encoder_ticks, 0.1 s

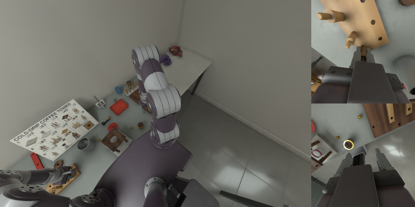R joints 26 14 46 110 3 10 -15, 310 -306 240, 0 1 -100, -24 -97 -1, 70. L joints 27 66 30 73 -2 11 22, 405 368 54, 0 1 -100, 73 -68 -1, 17. Torso joints 881. Base. Head -48 58. Camera -11 -51 962, 36 -39 -85, -74 -67 0
2341,2211,2576,3295,2087,2159,1875,70,2358,2798,2390,2877,2020,2170,2303,17,881,0,0,2048,1506,2708

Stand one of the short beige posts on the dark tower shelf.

2342,2211,2576,3295,2087,2159,1874,70,2359,2793,2391,2882,2020,2169,2302,0,881,0,0,2048,1506,2708
